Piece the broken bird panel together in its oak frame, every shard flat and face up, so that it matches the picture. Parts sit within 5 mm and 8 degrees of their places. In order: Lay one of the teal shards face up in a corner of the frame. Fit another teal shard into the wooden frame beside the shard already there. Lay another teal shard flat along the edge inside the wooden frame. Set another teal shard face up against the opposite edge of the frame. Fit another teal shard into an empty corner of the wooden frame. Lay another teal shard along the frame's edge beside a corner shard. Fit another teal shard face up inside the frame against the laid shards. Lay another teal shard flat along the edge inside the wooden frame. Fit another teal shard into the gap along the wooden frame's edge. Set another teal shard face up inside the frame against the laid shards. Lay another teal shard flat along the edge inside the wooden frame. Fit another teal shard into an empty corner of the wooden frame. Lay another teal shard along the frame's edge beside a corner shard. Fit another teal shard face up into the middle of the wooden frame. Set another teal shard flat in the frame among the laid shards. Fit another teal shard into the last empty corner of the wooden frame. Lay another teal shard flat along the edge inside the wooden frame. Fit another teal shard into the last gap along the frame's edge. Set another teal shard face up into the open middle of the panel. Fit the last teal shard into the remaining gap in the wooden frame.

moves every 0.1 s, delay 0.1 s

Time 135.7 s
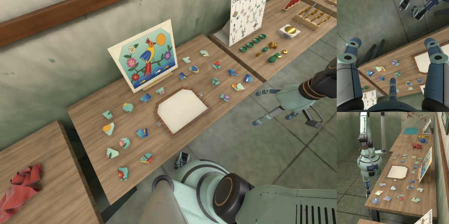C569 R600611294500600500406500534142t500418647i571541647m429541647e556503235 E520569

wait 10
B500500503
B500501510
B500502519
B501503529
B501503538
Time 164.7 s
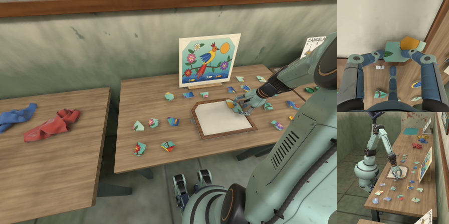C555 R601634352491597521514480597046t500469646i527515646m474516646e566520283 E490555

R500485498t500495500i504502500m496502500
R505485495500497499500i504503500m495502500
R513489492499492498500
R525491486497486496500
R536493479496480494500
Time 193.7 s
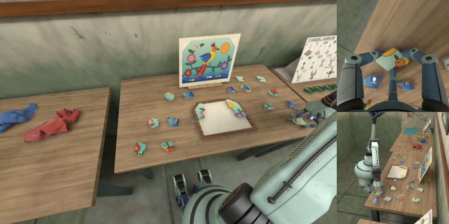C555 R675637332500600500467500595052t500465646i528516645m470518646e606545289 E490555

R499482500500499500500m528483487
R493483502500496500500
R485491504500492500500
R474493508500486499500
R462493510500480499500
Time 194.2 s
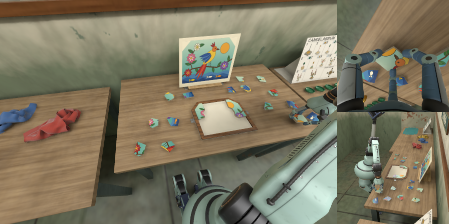C555 R668631334501600500456500590052t500465646i528516645m470518646e600539288 E490555

R451493513500474498500
R445494514500471498500
R444495515500470498500
R444497515500470498500
R444498515500470498500
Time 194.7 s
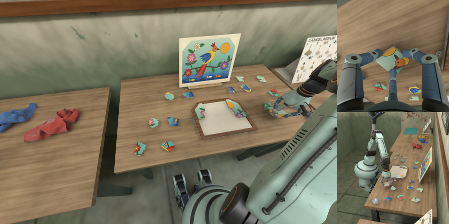C555 R639628342505600502416503554052t500465646i528516645m470518646e580526287 E490555

R443498515500470497500
R442498516499470497500i474487488m528482487
R443498515499470497500
R443499516499470497500
R444500515498470498500
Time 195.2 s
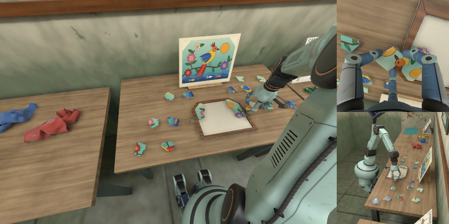C555 R608627350510599505401510500052t500465646i527517645m469517646e564519284 E490555

R446502514498471498500
R448503514498472497500
R455504512498476497500
R466505509499482498500
R478504506500489499500
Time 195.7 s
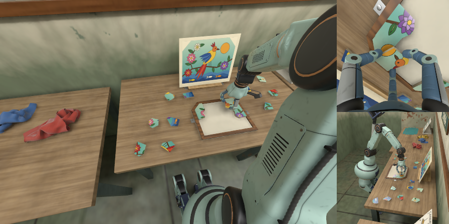C555 R582629357513599506413515454052t500465646i527517645m469517646e555518284 E490555

R487502504500494500500
R495501502500497501500
hold
R500500500
hold
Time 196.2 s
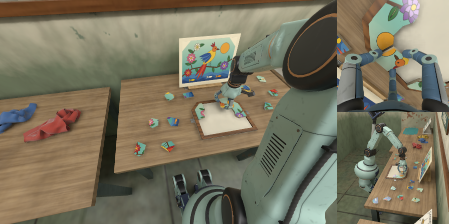C555 R579630358513599507416514448052t500465646i527517645m469517646e554519284 E490555

hold
R500501500500499499500i476486489m528482486
R500503499500498499500
R499507499
R500509500
R500507501
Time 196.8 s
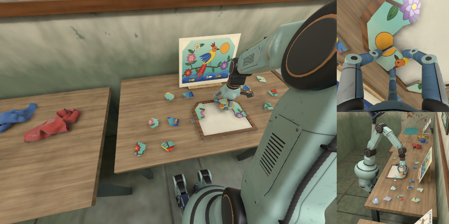C555 R579633358513599507417515447052t500465646i527517645m469517646e554519285 E490555

R500504500t500517494i481489492m522486491
R500502499t500506498i493496498m508495498
Rt500499500i501500500m499500500
Rt500497500i502501500m498501500
hold
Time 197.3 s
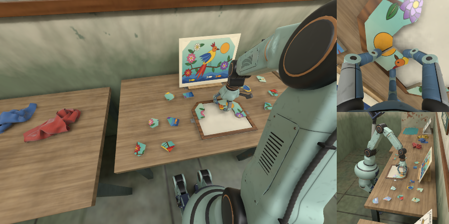C555 R579634358513599507417515447057t500463646i529518646m467518646e554520286 E490555

hold
Ri502501500
Ri503502500m500501500
Ri503502501
Rt500499501i503501501
Rm499501501
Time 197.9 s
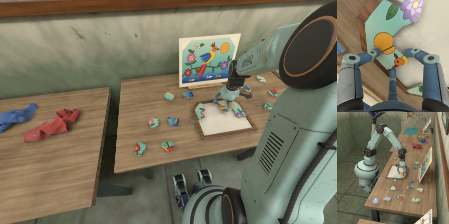C555 R579634358513599507417515447061t500461646i533519646m467519646e554520286 E490555

R500499500
R500495500
R499491500501500501500
R491492500504499505500
R484495500507499508500
R483497500508499509500
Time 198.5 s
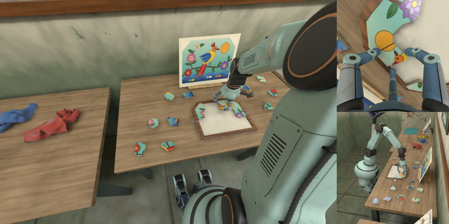C555 R576631358508599512416513447063t500460647i534519646m466520647e553517282 E490555

R487499501506500507500
R493503501503500504500
R498508500
R500507500
R500504500
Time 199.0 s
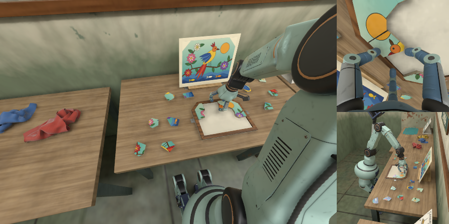C555 R571633358500598519416510447063t500460647i534519646m466520647e554517281 E490555

R501502502
R502501503
R503500503
R502500503
hold
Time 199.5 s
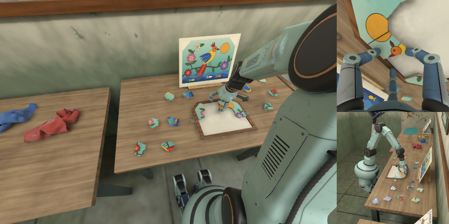C555 R572633359500598519416510447063t500460647i534520647m466520647e554518282 E490555

R500500500
hold
hold
R500492499
R498485499t500495500i504502500m496502500
R494487498500504501500
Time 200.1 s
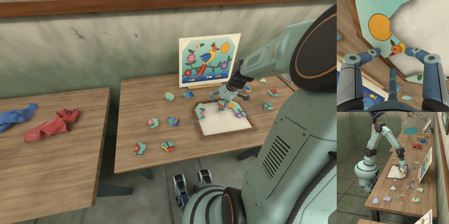C555 R572630359500598519416510447065t500459647i535520647m465520647e553516280 E490555

R488493499500509502500
R479495499499515503500
R469494499497522504500
R461495500497528505500
R457497502497532505500
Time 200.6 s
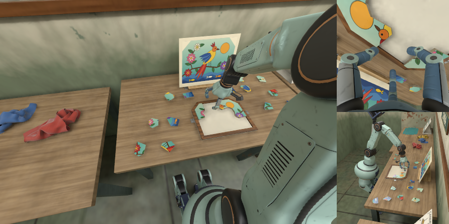C555 R558627359500599516403504478072t500456647i538522647m462522647e550515278 E490555

R455498504496534505500
R455500506497534505500
R456502507497534504500
R456502509497534504500
R457502511497534504500
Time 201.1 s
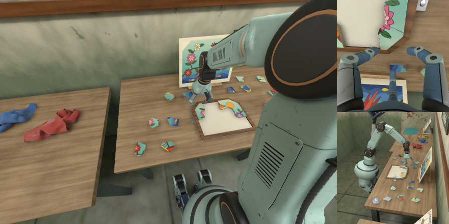C555 R534627362501600510409497541072t500456647i538522647m462522647e543518283 E490555

R458502513497534504500
R458503515497535503500
R458504517497535502500
R460506518497533502500
R462508518498532502500
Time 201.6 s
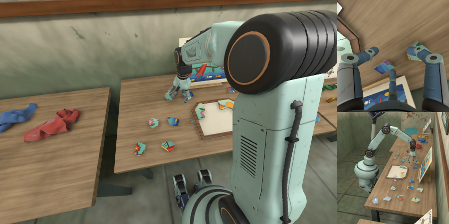C555 R511628370501600503452498588072t500456647i538522647m462522647e534527294 E490555

R469509516498527501500
R476509514498521501500
R484506509499513501500
R491504505500508501500
R496502502
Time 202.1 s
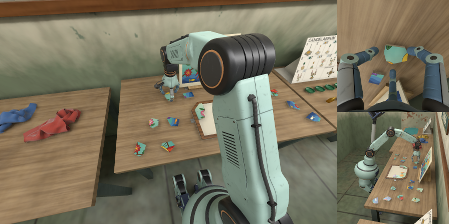C555 R499632376500600500485500599072t500456647i538522647m462522647e528536302 E490555

hold
R500500500500500500500
hold
R500501500
R500507501
R500512501t500506500i495497500m506497500
R500512500t500503500i497499500m503498500
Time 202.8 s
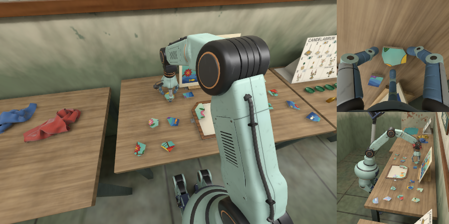C555 R499635376500600500486500599070t500457647i537521647m463521647e528537303 E490555

R500509500500500501500t500511498i487493497m513492497
R500505500t500505500i496498500m505497500
Rt500505500i501500500m501500500
Rt500508498i491494498m510495498
Rt500517495i478487492m521488492
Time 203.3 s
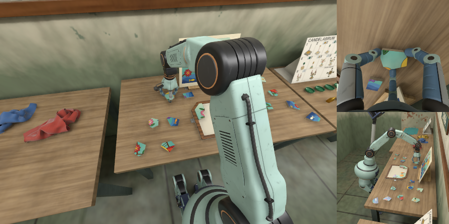C555 R499637376499600500486500599058t500464647i532519646m468519646e528537304 E490555

Rt500523491i469482486m531482486
Ri471483486m530483486
R499500500
R500491500m529484487
R501482499i472482487
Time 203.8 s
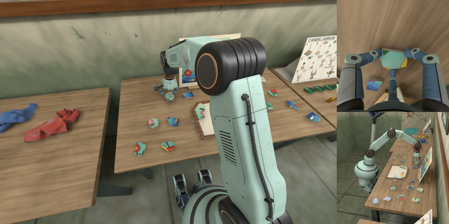C555 R499636376499600500486500599055t500465646i530519646m469517646e528537303 E490555

R507483497500498499500
R514490495500495499500
R526493491501490498500
R538493486501487497500
R548493481501484497500
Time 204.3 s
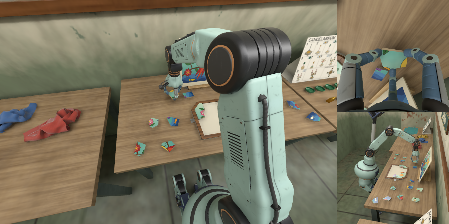C555 R510630372502600501473499596055t500465646i530518646m469517646e533530297 E490555

R556495479501481496500
R558496478500480495500
R558497478500480495500
R557498478500480495500
R557498478500480494500
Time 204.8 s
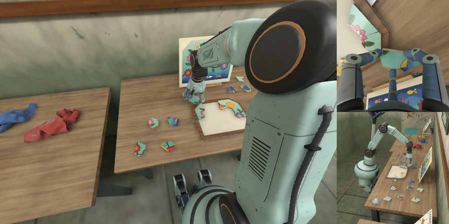C555 R541628361508600505439501580055t500465646i530518646m469517646e544519285 E490555

R558498478499480494500
R558499479499481494500
R556501479499481494500
R553502480499482494500
R545503483499485494500
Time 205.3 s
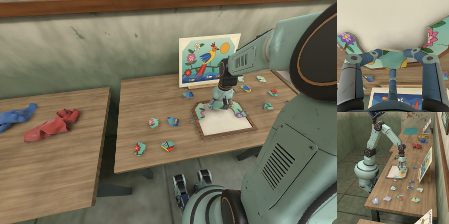C555 R572628349516598509416509553055t500465646i530518646m469517646e550514276 E490555

R536504487498488495500
R524504492499492497500
R513503495499496498500
R506501497
R502500500500499499500
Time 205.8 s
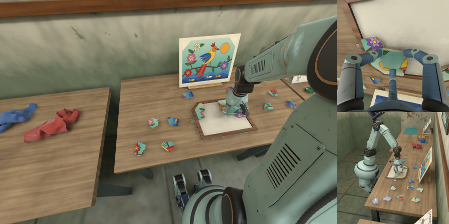C555 R584630345520598509410514541055t500465646i530518646m469517646e552514275 E490555

hold
hold
R499501500500499500500
R499503500500498500500
R499507500
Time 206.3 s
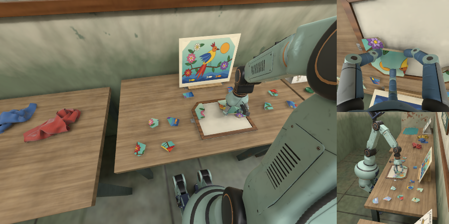C555 R584630345520598510409515539055t500465646i530518646m469517646e552514275 E490555

R500509500
R500507500
R500504500t500517495i478486491m523488492
Rt500506499i492495498m508496498
Rt500499500i501500500m499501500
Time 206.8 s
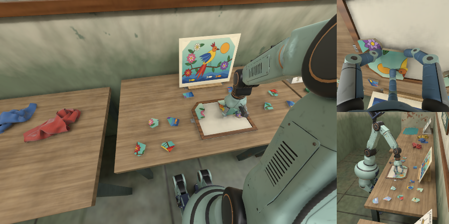C555 R583633345520598510409514539055t500464646i531518646m469517646e553515277 E490555

Rt500497500i502502500m498502500
R500501500499500500500
hold
hold
Rm499501501
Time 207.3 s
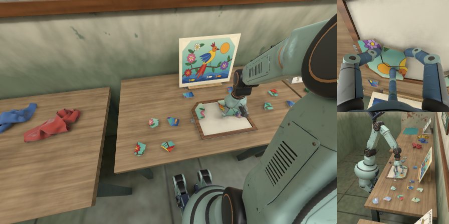C555 R583633345520598510409515539060t500461646i533520646m468518646e553515277 E490555

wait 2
R502501501500502500500m498502501
R503501502500504500500
R503501502500504500500
R503501502499503500500
hold
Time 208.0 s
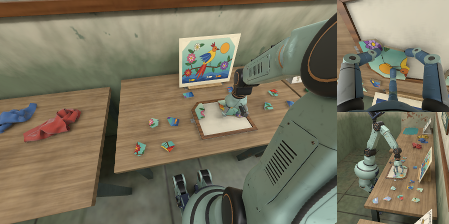C555 R584633346520598509411514543061t500461646i533521646m468520646e553515278 E490555

Rm497501501
Ri500499500
Rm497500500
R501500500
R500493500
R499485500500500501500m499500500
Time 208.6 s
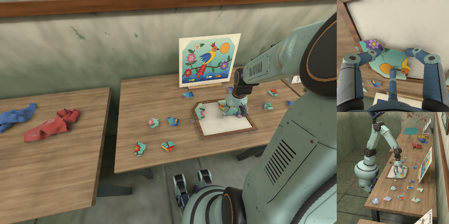C555 R585633345520598508411515543063t500461646i534520646m465519646e553515277 E490555

R500486500497501507500m501500500
R502492500494501513500
R503496502495500514500t500499500i501500500
R502497502496500511500
R501498501498500506500
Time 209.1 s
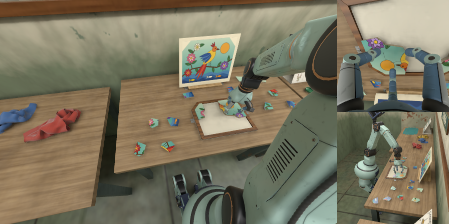C555 R585628346503600502410502543063t500461646i534520646m466519646e556516279 E490555

hold
hold
hold
B500498500
B500494500
B500489500
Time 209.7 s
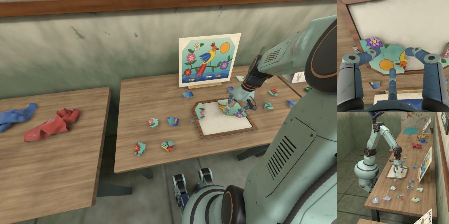C555 R585627346500600501410500543063t500460646i534520646m466519646e558516279 E490555

R501500500 B500485500
B500481500
B500477500
B500473499
B500470499
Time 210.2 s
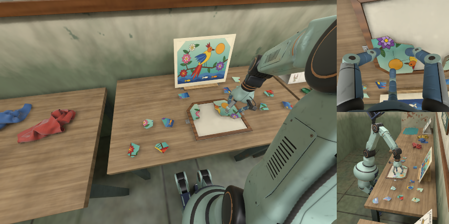C555 R585627346500600501410500543063t500460646i534520646m466519646e559516279 E490555

B500469500
B500467500
B499465500
B499463499
B500462499
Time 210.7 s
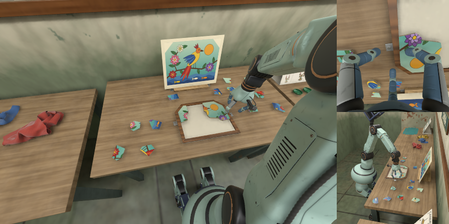C555 R585627346500600501410500543063t500460646i534520646m466519646e559516279 E490555

B500462500
B500463500
B500465500
B500465500
B500467500
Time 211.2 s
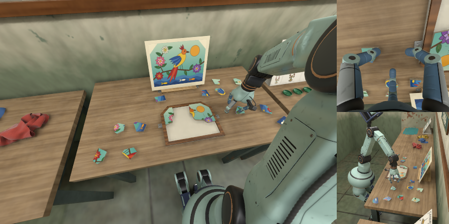C555 R585627346500600501410500543063t500460646i534520646m466519646e559516280 E490555

B500470499
B500474499
B500476500
B500480500
B500484500
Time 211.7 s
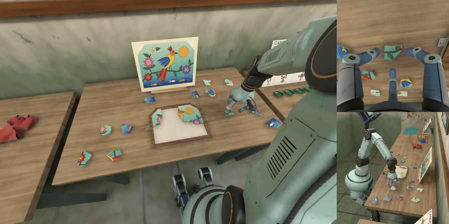C555 R585627346500600501410500543063t500460646i534520646m466519646e558516279 E490555

B500488500
B500492500
hold
hold
hold
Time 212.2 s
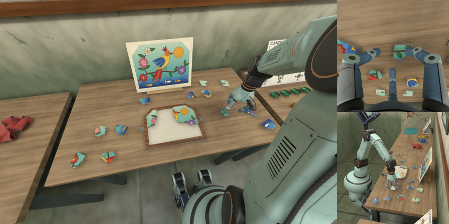C555 R585627346500600501410500543063t500460646i534520646m466519646e556516279 E490555

R497498507t500502500i498499500m502499500
R494497516t500510498i488493497m512493497
R489496529500501500500t500504499i495497499m505497499
R484496540t500512497i485491496m515492496
R480500550500501500500t500496501i505503502m495503502
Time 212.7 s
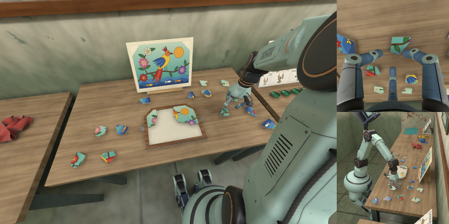C555 R581625355500600500410500544048t500467645i527516645m473515644e557520286 E490555

R477503558500502500500
R475504561
R475505561500501500500t500497501
R476507560501502501500
R477508557
